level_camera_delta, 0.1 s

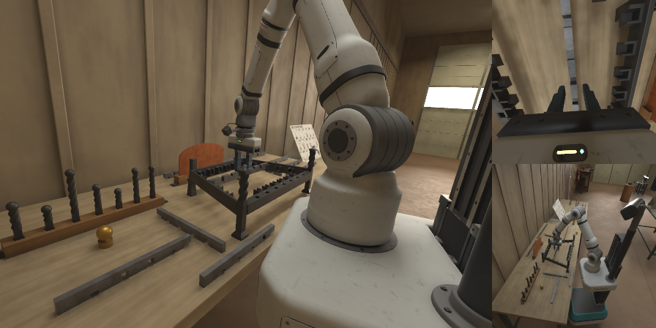R 4 234 791, 0 100 0, -80 0 60, 34. Base. Camera 329, 2 26 97, 100 -7 0

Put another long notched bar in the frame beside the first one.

R488468512500498501500 B500500500
